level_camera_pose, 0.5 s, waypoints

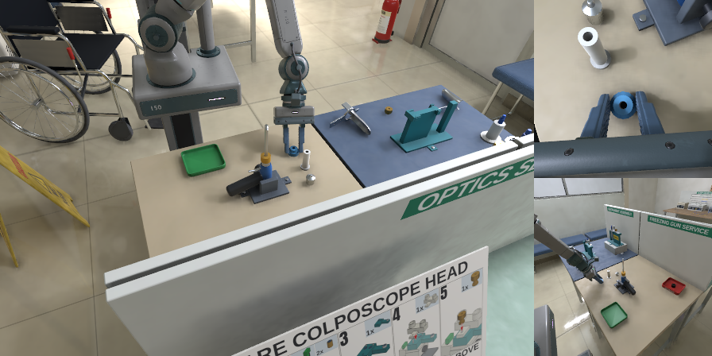R 87 657 747, 4 86 -51, -100 -1 -8, 30. Base. Camera 676, 1 72 69, 100 -1 0
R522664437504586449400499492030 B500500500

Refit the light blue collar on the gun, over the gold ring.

R520651434504586449400499492020 B501500500
